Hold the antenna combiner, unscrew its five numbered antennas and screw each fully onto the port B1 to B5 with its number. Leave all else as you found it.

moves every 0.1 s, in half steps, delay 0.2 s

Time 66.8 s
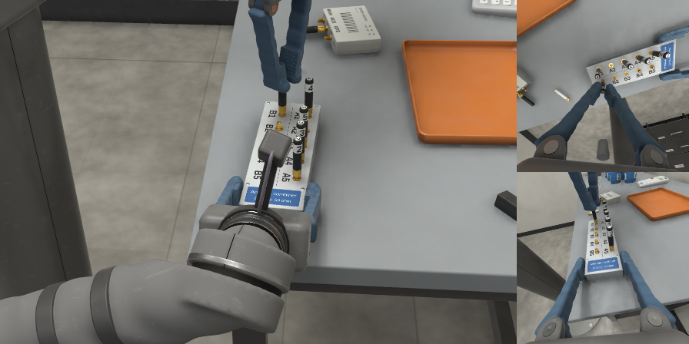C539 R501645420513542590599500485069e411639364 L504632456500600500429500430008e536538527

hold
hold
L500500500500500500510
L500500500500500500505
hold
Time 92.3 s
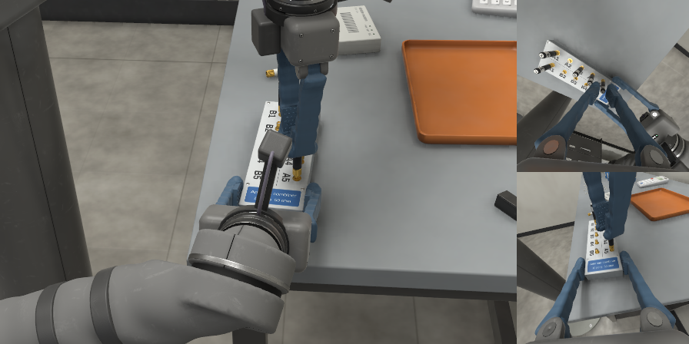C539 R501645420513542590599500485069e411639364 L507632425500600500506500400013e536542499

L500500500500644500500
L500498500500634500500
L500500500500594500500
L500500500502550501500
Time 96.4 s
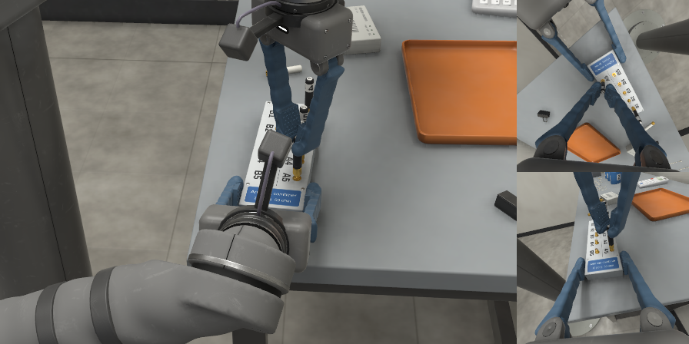C539 R501645420513542590599500485069e411639364 L507632426500600500422500563008e538574503

hold
hold
L500500500500500500510
L500500500500500500505
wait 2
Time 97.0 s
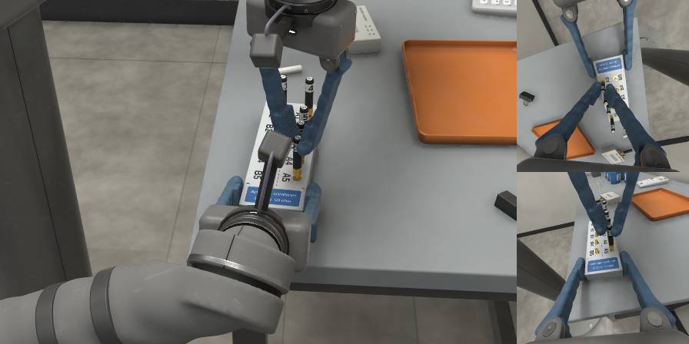C539 R501645420513542590599500485069e411639364 L507632426500600500414500552008e538575503

L500500500500508500500
L500500500500548500500
L500500500500594500500
L500498500500628500500
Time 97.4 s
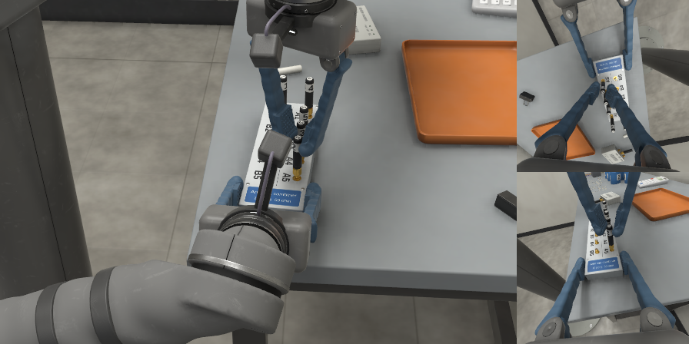C539 R501645420513542590599500485069e411639364 L507632425500600500416500554013e538574503

L499500502500640500500
L500500500500642500500
L500500500502642501500
L500500500502644501500
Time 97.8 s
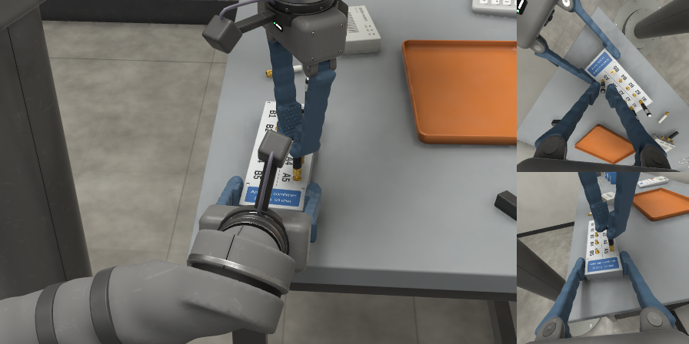C539 R501645420513542590599500485069e411639364 L507632426501600500474500597013e539566503

L500498500499644502500
L500498500499644502500
L500500500499642502500
L500500500500642500500
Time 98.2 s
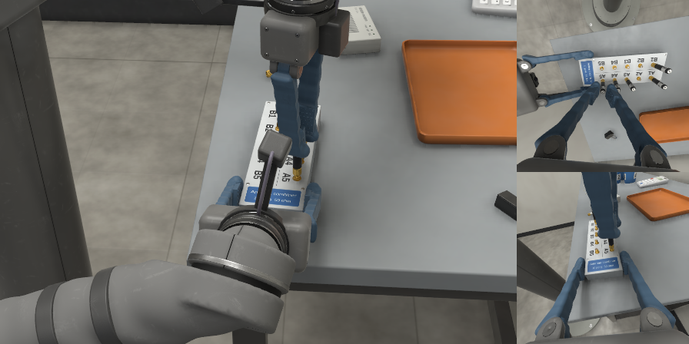C539 R501645420513542590599500485069e411639364 L507632426500600500565500576013e539558502

L500500500500642500500
L500498500500644500500
L500500500500644500500
L500500500500644500500e495474496
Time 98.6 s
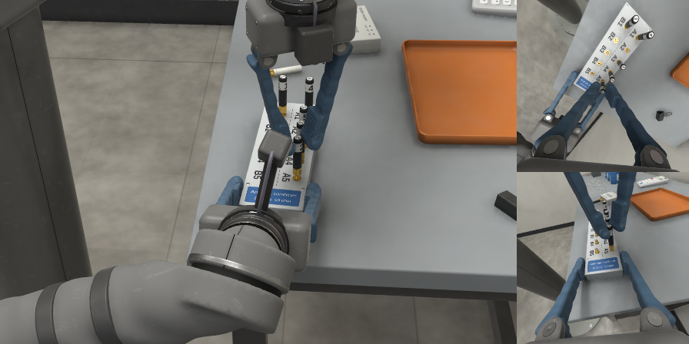C539 R501645420513542590599500485069e411639364 L507632426500600500600500500013e538551501

L500500500500642500500
L499500502502642501500
L500500500500642500500
L500500500500644500500
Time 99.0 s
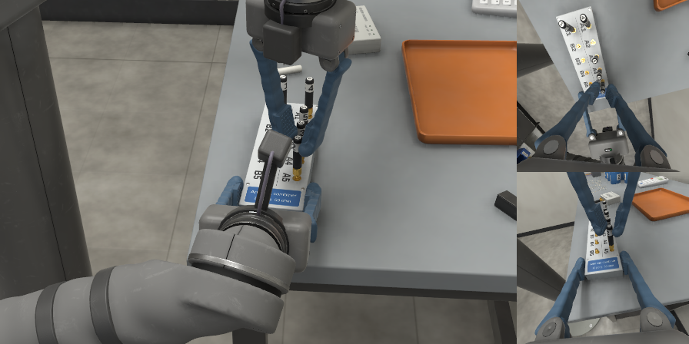C539 R501645420513542590599500485069e411639364 L507632426501600500572500431013e537546500

L500500500500644500500
L500500500502644501500
L500498500502642501500
L500500500502642501500
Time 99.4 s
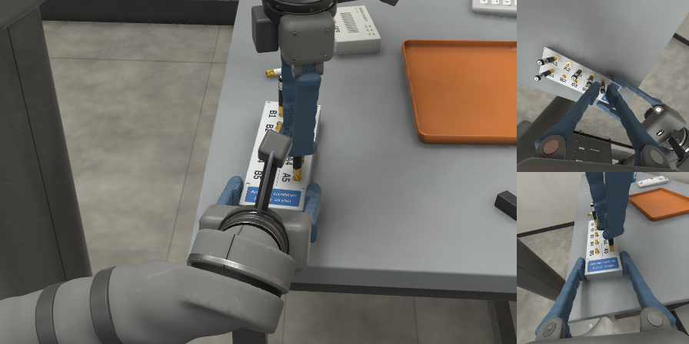C539 R501645420513542590599500485069e411639364 L507632425501600500484500401013e536541499

L500498500500634500500
L500500500500596500500
L500500500500550500500
hold
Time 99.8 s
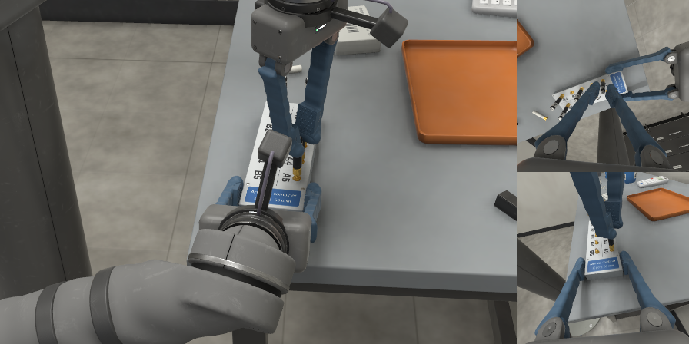C539 R501645420514542590599500485069e411639364 L507632426500600500423500437013e535537498

hold
hold
L500500500500500500487
hold
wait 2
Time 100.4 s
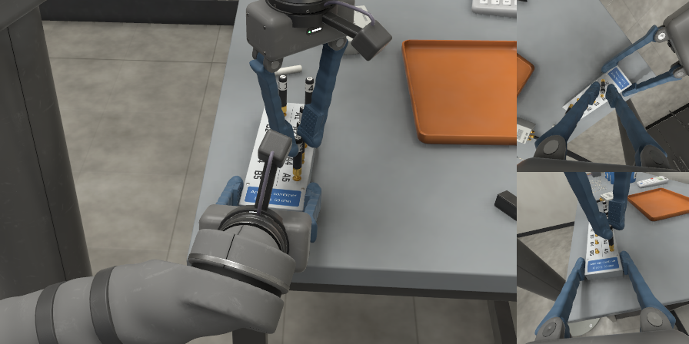C539 R501645420513542590599500485069e411639364 L507632425500600500415500448013e534536498

hold
hold
L500500500500492500500
L500500500500452500500
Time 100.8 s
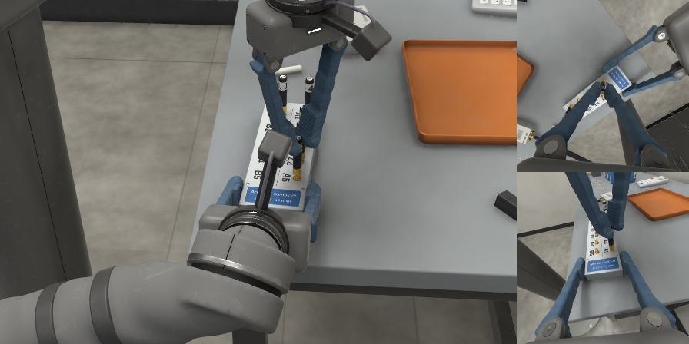C539 R501645420514542590599500485069e411639364 L507632425500600500415500448008e534536498

L500500500500406500500
L500500500500372500500
L500500500500360500500
L500500500500358500500
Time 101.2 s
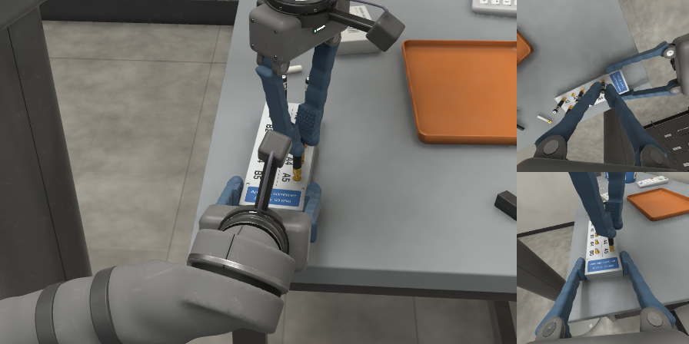C539 R501645420513542590599500485069e411639364 L507632425500600500446501416008e535538498

L500500500500356500500
L500500500500356500500
L500500500500356500500e509534512
L500500500498358499500e509536512
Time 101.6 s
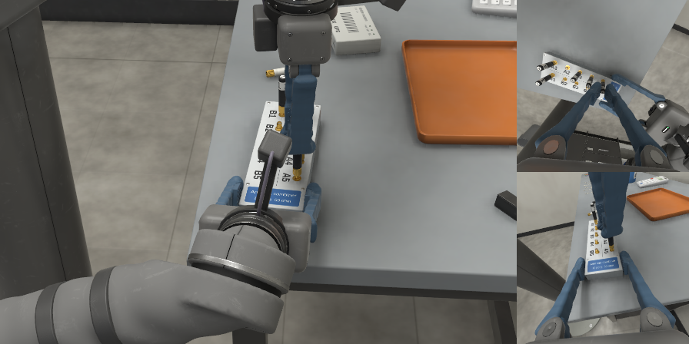C539 R501645420514542590599500485069e411639364 L507632425500600501529501404008e536542499

L500500500498358499500
L500500500500358500500
L500500500500356500500
L500500500500356500500
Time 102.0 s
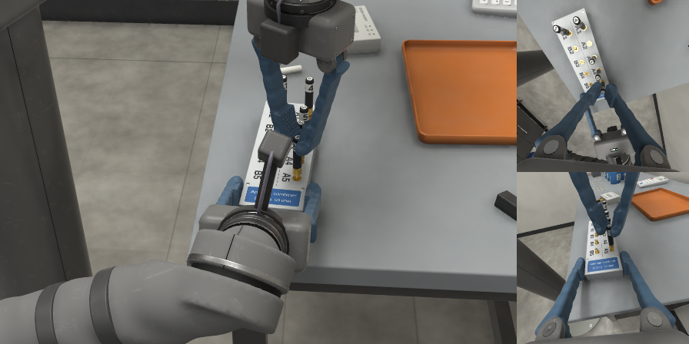C539 R501645420514542590599500485069e411639364 L507632425500600500591500459008e537548501

L500500500500356500500
L500500500500356500500
L500500500500356500500
L500500500498358499500
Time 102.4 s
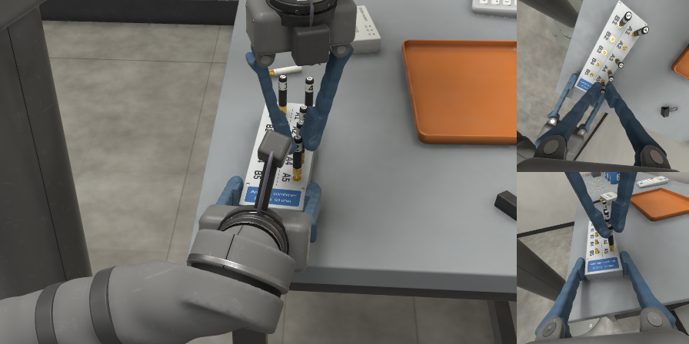C539 R501645420514542590599500485069e411639364 L507632425500600500585500553008e538555502

L500500500498358499500
L500500500500358500500
L500500500500356500500
L500500500500356500500
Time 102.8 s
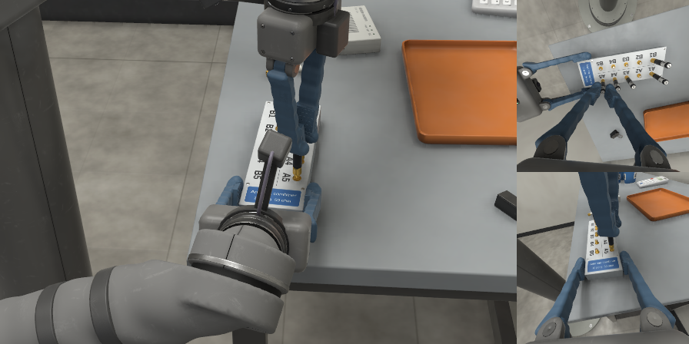C539 R501645420514542590599500485069e411639364 L507632425500600500526500597008e539561503

L500500500500356500500e496554502
L500500500500358500500
L500500500500366500500
L500500500500404500500
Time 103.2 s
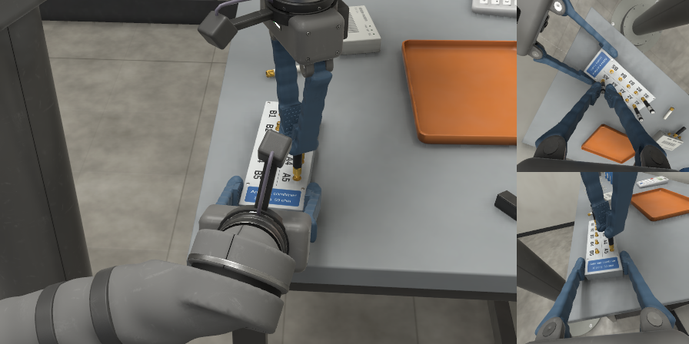C539 R501645420514542590599500485069e411639364 L507632426500600500435500576008e538570503

hold
hold
hold
hold
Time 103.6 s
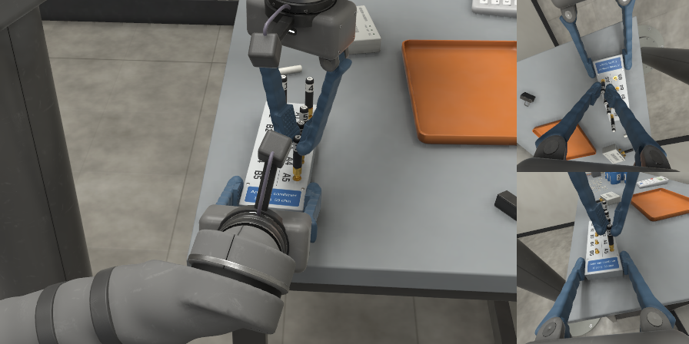C539 R501645420514542590599500485069e411639364 L507632426500600500415500552008e538574503

L500500500500500500510
L500500500500500500505
hold
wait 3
L500500500500508500500
